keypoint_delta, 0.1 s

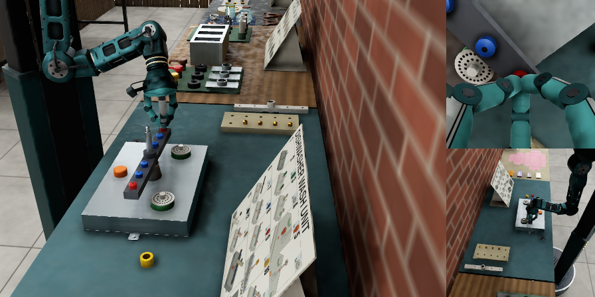R -174 572 1176, 2 100 0, -24 0 97, 0, tips 0 -7 152, 7 4 152, -7 4 152. Base. Camera 1504, 0 49 87, 100 0 0

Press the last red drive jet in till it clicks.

R501500499496500500496500500t500507497i491495496m509495495 B500500500
